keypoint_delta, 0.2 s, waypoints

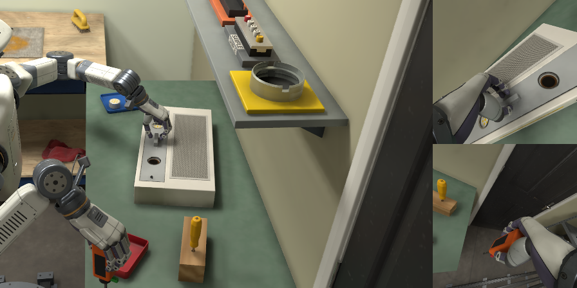R -147 880 806, 0 100 0, 97 0 -24, 36, tips 19 22 124, 22 73 126, 4 72 125, -13 70 122, -28 68 109. L -104 1073 1560, 0 100 0, -100 0 -3, 23, tips 15 -29 124, 24 -67 125, 6 -67 125, -10 -40 65, -21 -39 59. Base. Camera 1179, 6 57 82, 99 -10 0

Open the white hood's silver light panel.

R500499500514500497485500504t500535487i499480495m501489497r501495499l500500500 L500511500505500500496500500t500499500i500502500m500501500r500500500l500500501 B500500500
